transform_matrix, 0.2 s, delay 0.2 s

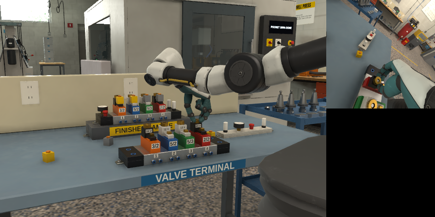R 601 -277 112, -1 -1 -100, -46 -89 1, 12, tips 8 34 123, 24 64 125, 6 60 124, -10 41 57, -22 41 51. Base. Camera -49 490 323, 72 -67 -17, -68 -73 0
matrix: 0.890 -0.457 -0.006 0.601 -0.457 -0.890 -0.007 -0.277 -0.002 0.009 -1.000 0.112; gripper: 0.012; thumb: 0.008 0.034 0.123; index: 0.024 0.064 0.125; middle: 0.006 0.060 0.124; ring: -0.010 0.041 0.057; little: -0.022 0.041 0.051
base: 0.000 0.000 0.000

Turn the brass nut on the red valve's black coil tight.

matrix: 0.863 -0.506 0.001 0.603 -0.506 -0.863 0.001 -0.278 0.000 -0.001 -1.000 0.113; gripper: 0.000; thumb: 0.021 0.044 0.120; index: 0.022 0.054 0.122; middle: 0.006 0.057 0.123; ring: -0.010 0.043 0.056; little: -0.021 0.041 0.051
